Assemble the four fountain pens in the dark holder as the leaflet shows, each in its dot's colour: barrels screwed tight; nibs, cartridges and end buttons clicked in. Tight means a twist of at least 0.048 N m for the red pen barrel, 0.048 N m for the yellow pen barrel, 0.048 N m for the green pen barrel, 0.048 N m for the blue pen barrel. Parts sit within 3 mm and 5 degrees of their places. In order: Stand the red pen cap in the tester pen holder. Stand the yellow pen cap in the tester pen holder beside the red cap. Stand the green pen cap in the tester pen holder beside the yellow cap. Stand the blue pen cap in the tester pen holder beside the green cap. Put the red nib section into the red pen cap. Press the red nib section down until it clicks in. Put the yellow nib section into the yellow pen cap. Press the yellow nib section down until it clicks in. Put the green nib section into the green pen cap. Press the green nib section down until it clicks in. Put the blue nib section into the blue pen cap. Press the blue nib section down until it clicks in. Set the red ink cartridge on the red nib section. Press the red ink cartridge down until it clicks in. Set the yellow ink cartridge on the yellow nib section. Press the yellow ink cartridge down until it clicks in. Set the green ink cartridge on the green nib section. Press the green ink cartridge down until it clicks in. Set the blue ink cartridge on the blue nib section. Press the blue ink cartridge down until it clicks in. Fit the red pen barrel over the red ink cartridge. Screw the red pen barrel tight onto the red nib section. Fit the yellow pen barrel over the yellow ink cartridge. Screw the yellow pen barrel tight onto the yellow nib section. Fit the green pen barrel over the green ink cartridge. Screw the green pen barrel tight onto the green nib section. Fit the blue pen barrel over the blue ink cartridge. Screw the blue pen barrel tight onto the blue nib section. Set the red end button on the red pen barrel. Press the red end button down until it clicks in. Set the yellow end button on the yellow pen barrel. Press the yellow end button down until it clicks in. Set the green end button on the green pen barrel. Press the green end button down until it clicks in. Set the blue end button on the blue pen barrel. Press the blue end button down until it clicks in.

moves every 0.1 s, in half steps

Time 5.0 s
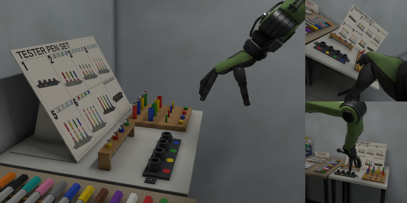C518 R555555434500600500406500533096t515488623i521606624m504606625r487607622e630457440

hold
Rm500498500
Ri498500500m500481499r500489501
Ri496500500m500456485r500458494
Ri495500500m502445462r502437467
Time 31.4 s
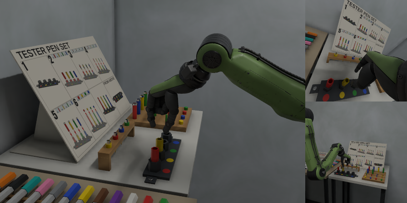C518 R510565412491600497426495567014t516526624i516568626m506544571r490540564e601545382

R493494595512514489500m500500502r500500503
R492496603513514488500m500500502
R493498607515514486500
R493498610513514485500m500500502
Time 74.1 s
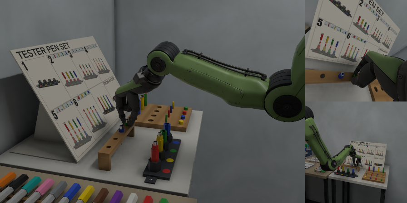C518 R488573434497600503426495567003t515533624i516559625m507544569r490541561e577540393

hold
Rm500500497r500501497
hold
Rm500500497r500501498
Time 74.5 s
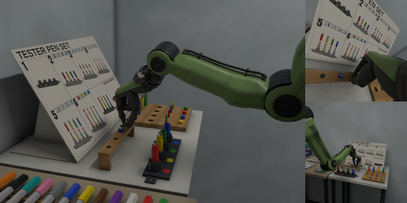C518 R488573434497600503426495567003t515533624i516559625m507544566r490542557e577540393

hold
hold
R500490500m500501498r500501499
R500476500500502500500
R500460500
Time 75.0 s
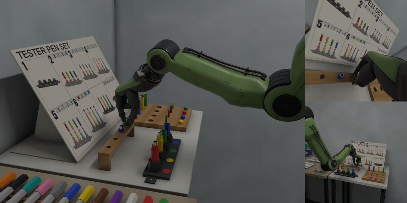C518 R488571434497600503426495567003t515534624i516559625m507545563r490543556e577539393

R501452499500504500500t501507498i501493498
R504442496500504500500t501504499i500496499m500500501r500500501
R513442491500504500500m500500503r500499503
R535448476500504500500m500499504
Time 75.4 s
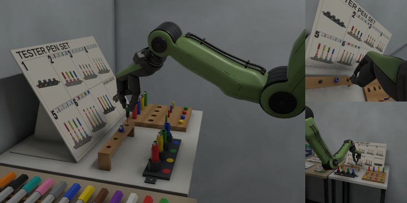C518 R489560433496600504428495569003t515534624i516559626m507545564r490542557e576538395

R559460461r500499503
R580474448
R587484444
R581494446499498499500t501505499i501494498
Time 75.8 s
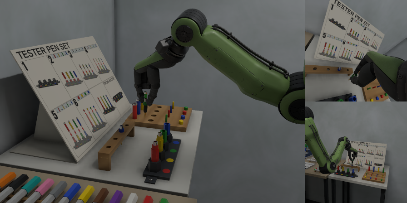C518 R503554424496600504429495570003t515534624i516559626m507544567r490541560e588541394

R567504454t501506498i501493497r500500499
R542516469499496499500t501507498i501492498m500501499r500501498
R520524484499496499500i501494498m500501498
R506518495t500504499i500496499m500500499
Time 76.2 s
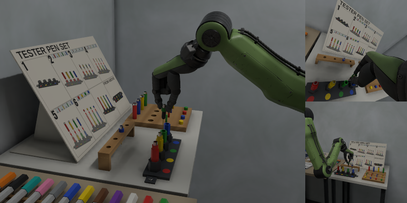C518 R513556417497600503427495568003t516534624i516559626m507545566r490542558e598543391

Rm499500501r500500501
R499502499r500499502
Rm500500502
hold
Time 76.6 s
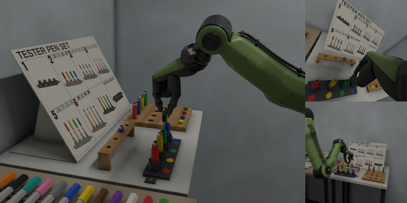C518 R513557417497600503427496568003t516533624i516559626m506544567r490541560e599543390

hold
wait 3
R500502500
R500504503
R500510503
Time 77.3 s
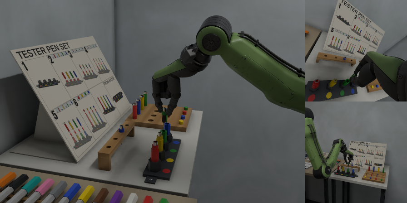C518 R513558417497600503427496568003t516533624i516559626m507544567r490541560e599543390

R501516501500498500500
R500522500500496500500
R499526499
R499528499500496500500
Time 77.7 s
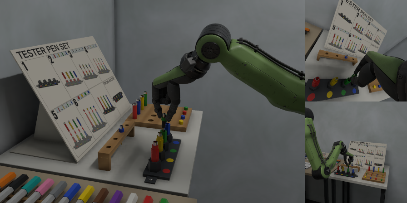C518 R513563417497600503426496567003t516533624i516559626m507544567r490541560e601543389

R500528500500496500500
R500526500
R500526500500498500500
R500520500500498500500
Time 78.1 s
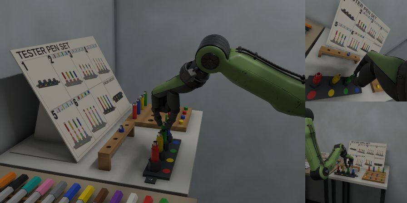C518 R513568417497600503424496565003t516533624i516559626m507544567r490541560e603544388

R500514500500498500500
hold
hold
hold
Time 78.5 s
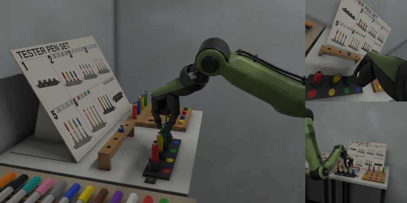C518 R513569417497600503424496565003t516534624i516559626m507544567r490541560e603544387

R500500500t500502499i500498499
Rt500499500i500499500
R500498500t500498500i500501500
R500494500501498501500t500497500i500503500
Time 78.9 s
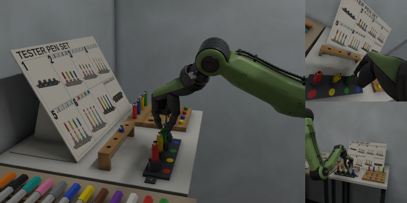C518 R513569417497600503424496565005t515532624i516560626m507544568r490541560e603544387

R500484500507494507500t500497500i499504500
R503474497511488515500i499504500m500500501r500500501
R513476491514486517500t500499500m500499503r500499503
R520486487512484519500i500501500m500499504r500499504
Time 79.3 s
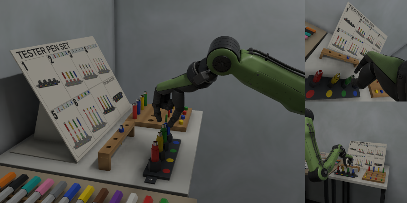C518 R514565416487599510420484557009t515529624i515564626m507544570r490541562e609543388

R522500488511484517500m500499504r500499504
R517508489509486513500r500500503
R509512495504490507500m499500502r500500502
R503514497
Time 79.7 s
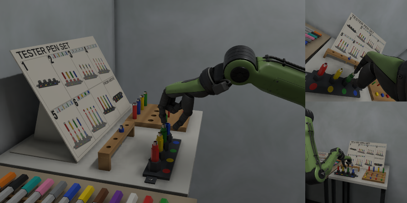C518 R517566415478597513417474549009t515529624i515564626m506543573r490540565e620540388

R500514500500498500500
R501514499
R504518502m500500501
R504524502499500499500
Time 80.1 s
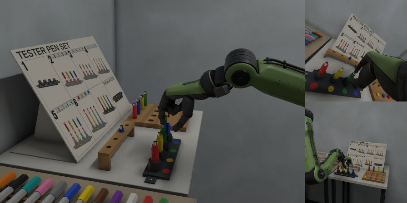C518 R517567415476596514417473548010t515529624i515566626m506543574r490540566e621540388

R506530503
R507532502499500496500i500498499
R506534503
Ri501496499
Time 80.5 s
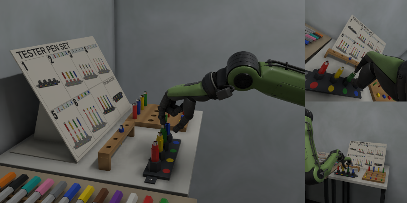C518 R517567415474596514417471547011t515529624i515567625m506543574r490540566e622539388

Ri501495500
Ri501495500
Ri501494500
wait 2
R504510502495506488500t499499500i500495500
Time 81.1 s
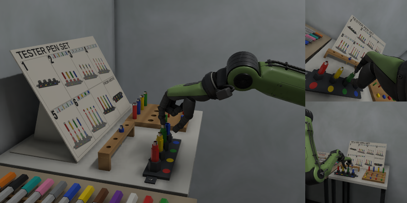C518 R517567415474596514417471547010t515529624i515566625m506543574r490540566e623539389

R504490502493510487500
R494478503495512488500t500499500
R483468502496510493500t500499500i500497500
R460472504496508493500i500502500
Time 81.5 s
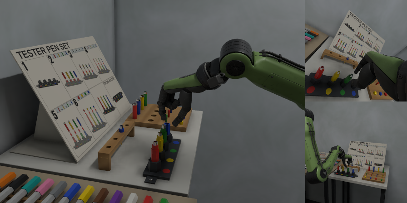C518 R516563416482598512419478554010t515528624i515562626m506543574r490540566e617541389

R437484509495508491500i500503500
R413496518493506490500i500503500
R400502525492502488500
R399508526493500490500
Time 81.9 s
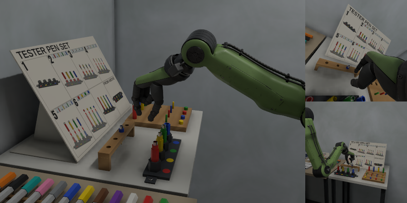C518 R498562419490599508419487557011t515528624i515565625m506543574r490540566e594544387

R409512522493498490500
R431522517495498491500
R456528511496498493500
R479536506
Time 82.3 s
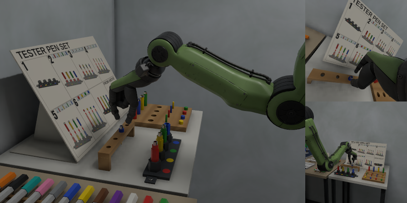C518 R485567422496600504418494557011t515528624i515565625m506543574r490540566e576541387

R493536504497500497500
R501534501
R501524499
R501516499
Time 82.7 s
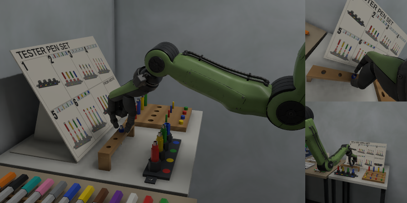C518 R485573423497600502418496557011t515528624i515565625m506543574r490540566e576541387

hold
hold
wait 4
R500498500t500505500i500495500
hold
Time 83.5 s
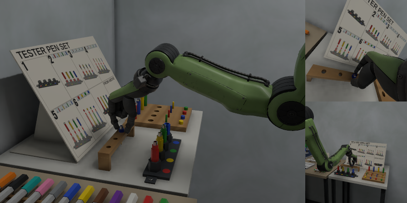C518 R485573423497600503418496557008t515530624i515563626m506543574r490540566e576542386

R499498499t500505500i500495500
Rt500504500i500494500
Rt500504500i501494500
Rt500502499i500497499
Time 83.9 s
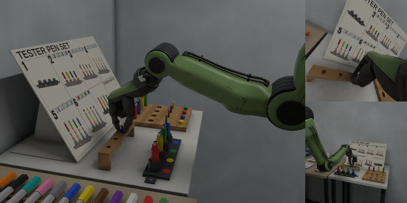C518 R485573423496600502418496557003t515533625i516559627m506543574r490540566e576542386

Rt501506498i501493497m500500498r500500499
Rt501508497i501492496m500500497r500500497
Rm500500497
Rt501510498i501492498m500500497r500500497
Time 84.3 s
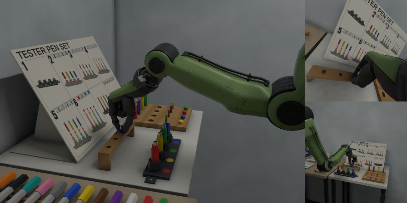C518 R485573423497600502418496557002t515533624i516558625m506543572r490540563e576542386

Rm500500497r500500497
Rt501509498m500500497
R500498500m500500497r500500497
R500488500
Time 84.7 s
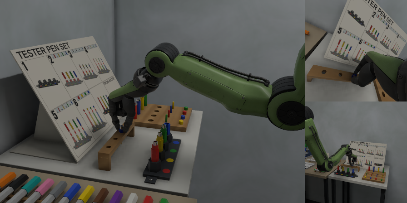C518 R485573423497600502418496557002t515534624i516558626m506544568r490540559e576542386

R500476500m500500497r500501497
R499462499
R501452499500502500500m500500497
R506444500500504500500m500500497r500501499
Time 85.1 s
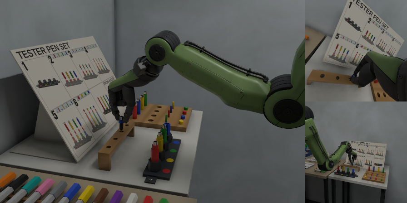C518 R486565422497600503418496558002t515534624i516558626m506544565r490541557e575541387

R517440503500508500500
R542448510500514500500
R573460517500522500500t502509497m500501499r499501499
R596476520499528499500
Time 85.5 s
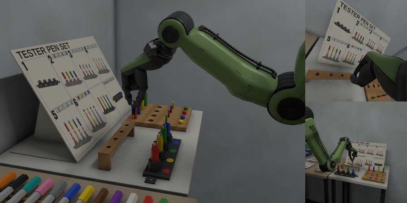C518 R496555425497600503426495567003t515534624i516558626m506544563r490543556e579541392

R605484522499532499500
R596494520499532499500
R580504518500528500500
R552516512
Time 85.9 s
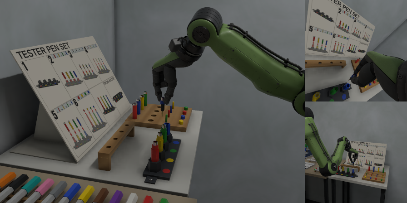C518 R514554429497600504441495581003t515534624i516558626m506545563r489543556e595540399

R527524505500506497500
R510518502
hold
hold
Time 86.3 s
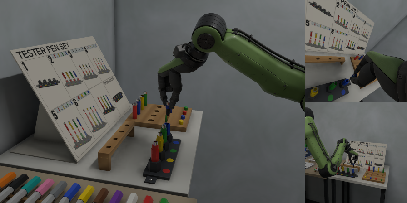C518 R516557429498600503442496581003t515534624i516558626m506545563r489543556e600539399

hold
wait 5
R497502500
R496504501
R499510501501498501500
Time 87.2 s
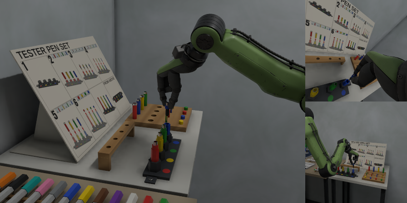C518 R516558429498600503442496581003t515534624i516558626m506545563r489543556e599539399

R500516500
R500522500500496500500
R499526499500496500500
R500528500500496500500
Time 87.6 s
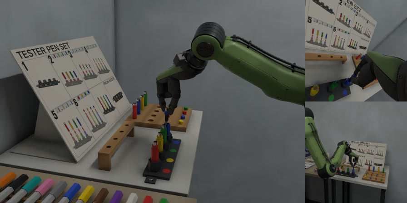C518 R516563429498600503439496579003t515534624i516558626m506545563r489543556e601540398

R500528500500496500500
R500526500500496500500
R500526500500496500500
R501520499500496500500
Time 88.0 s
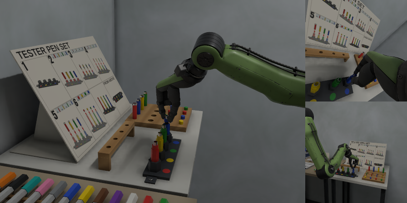C518 R516568429498600503437496578003t515534624i516559626m506545563r489543556e603540397

R500514500
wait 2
R500502500
hold
Rt501506499i501493498
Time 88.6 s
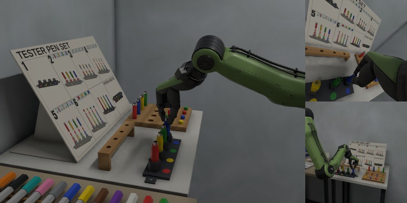C518 R516569429498600503437496577003t515534624i516559626m506545563r489543556e604540396

R500500500t500502499i500498499
Rt500499500i500501500
R500498500t500498500i500502500
R500496500501498501500t500497500i499503500
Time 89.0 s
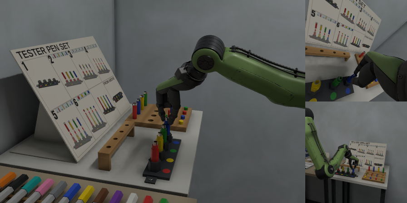C518 R516569429498600503437496577005t515532624i516560626m506545563r489543556e604540396

R501484499508490506500t500496500i499504500
R504474496514484512500t500498500i499504500m500500502r500499502
R512476492516478515500r500499505
R519488485515476516500m500499507r501497506
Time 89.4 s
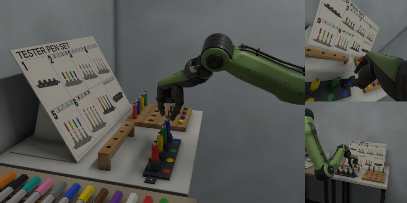C518 R516565429490599510430486570010t515529624i515564626m506545564r489542558e610539398

R519500485514476515500m500499504r501498506
R516508488509478513500m500499507r500499505
R510512493505486509500m500500505r500500504
R503514497m500500505
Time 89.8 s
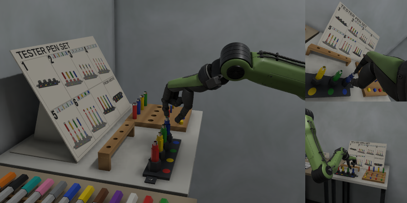C518 R519566427480597516422474558010t515529624i515565626m507543572r490540565e622535399

R500514500500498500500
R500514500500498500500
R504518502i500499499
R506524503499498499500
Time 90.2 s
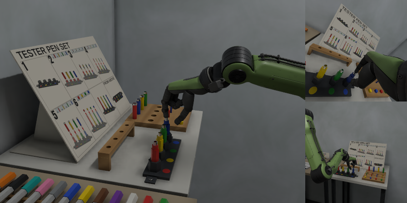C518 R519567427478596516422473556011t515529624i515566626m507543574r490540566e623535399

R507530502i500497499
R508534503
Ri501495500
R506532503i501494500
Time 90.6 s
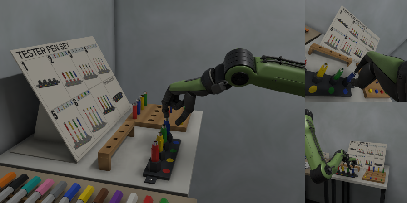C518 R520567427476596516421471555011t515529624i515567625m507543574r490540566e624534400

hold
Ri501494500
Ri501494500
Ri501493500
R506534500497502491500
Ri501493499
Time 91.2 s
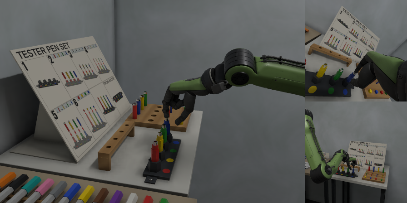C518 R520567427476596516421471554010t515529624i515566626m507543574r490540566e624534400

hold
R504530502t500501500i501492498
R504512502495508491500i501491498
R504494502493514490500
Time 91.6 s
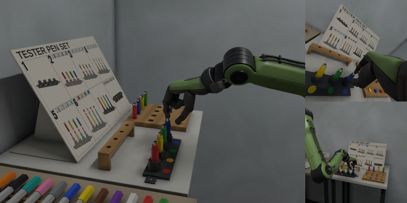C518 R520567427478596516422473557008t515530624i515562625m507543574r490540566e624534400

R503480506495516491500i501493499
R501472513496518493500
R500474533496522496500i500502500
R498488554496528496500i499505501
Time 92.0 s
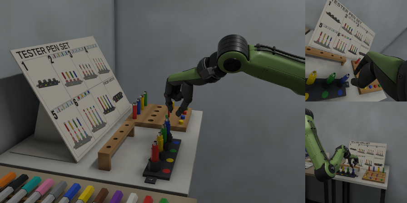C518 R520562432484598515430478568006t515530624i516558624m507543574r490540566e619534403

R496500569495532494500i499506501
R495502576495534494500
R497502576495536494500
R500504576494536497500
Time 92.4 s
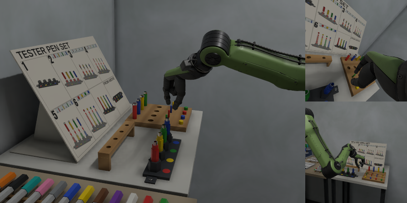C518 R520563447492599513448484584008t515530624i515563625m507543574r490540566e611533408

R500506576494534497500
R499510578494534497500
R499516581493534496500
R500522582493532496500
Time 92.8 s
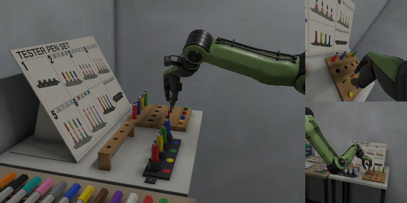C518 R520566462497599510469490595008t515530624i515563625m507543574r490540566e601531413

R500532568494524497500
R501542548494516500500
R503544524494506500500
R503540509
